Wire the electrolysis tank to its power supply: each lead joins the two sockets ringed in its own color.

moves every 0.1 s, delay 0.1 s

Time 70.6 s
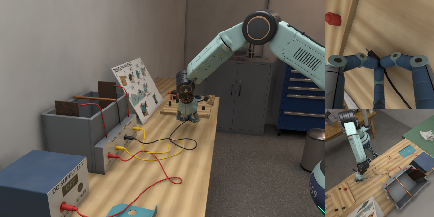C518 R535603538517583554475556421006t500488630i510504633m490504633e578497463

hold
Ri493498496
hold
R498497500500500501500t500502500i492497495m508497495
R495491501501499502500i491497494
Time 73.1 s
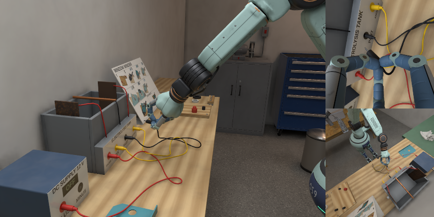C518 R494580461451577541567563461002t500492630i509502634m491502634e589473429

R483503454498492501500
R483505454498492501500
R482506455498492501500
R482506455499492501500
R482508455499492501500
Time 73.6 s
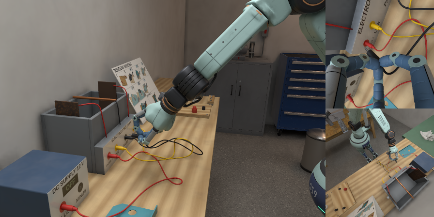C518 R484582436444577531571563469002t500492630i509502634m491502634e585477421

R482509456498492502500
R481511456498493502500
R480513457499494502500
R479516458499494502500
R479519461498494502500t500502499i489497492m511497492
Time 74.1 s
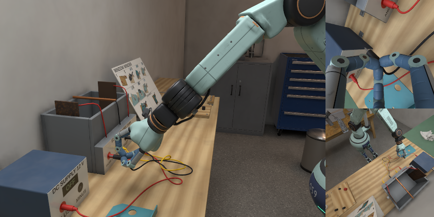C518 R475587414440577522573564477002t500492630i509502634m491502634e578485412

R479522468498495501500
R481523478499497501500t500503499i488496492m512496492
R485520487t500504498i487495491m513496491
R490514494t500503499i488496492m512496492
R495508499t500502499i489497493m511497493
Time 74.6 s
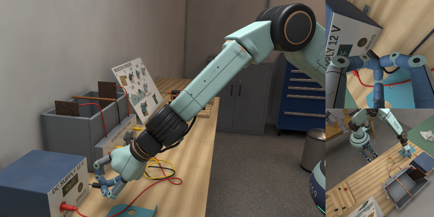C518 R463599396437576516573565482002t500492630i509502634m491502634e569498406

R498503501
hold
R500500500
hold
R498499501500500499500
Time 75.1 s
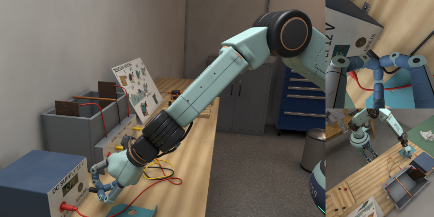C518 R462601396436575516573566482002t500492630i509502634m491502634e568500405

R496497504500500497500
R494497504499500496500
R494498502
R494500501500500500500
R494502500
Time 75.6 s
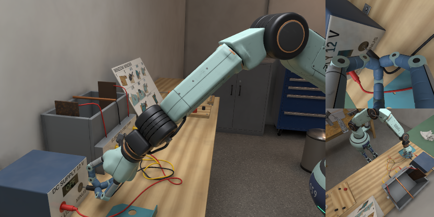C518 R460601397440578515576562481002t500492630i509502634m491502634e567502406

R494502500
R494500502
R494499503501500503500
R492499503503501510500i489496492m511496492
R491500502503500511500t500503498i488495491m512495491
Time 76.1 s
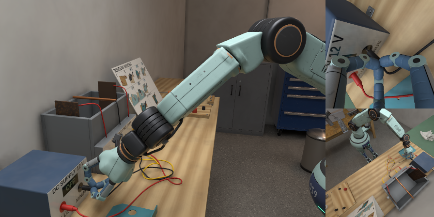C518 R457601398438577516575564482002t500492630i509503634m491503634e565504406

R489500502501499508500t500503498i487494490m513494491
R487500503500500504500t500504498i486494490m514494490
R487500503
R486500504t500501499i487494492m512494492
Rt500501499i486492491m513492491
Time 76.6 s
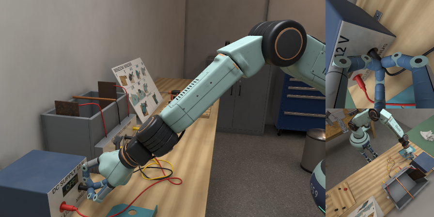C518 R454600398430569518567572483002t500495629i510506633m491506633e565506405

R490501503t500501499i485491491m514491491
R492501503
R492501503
R492501503
hold
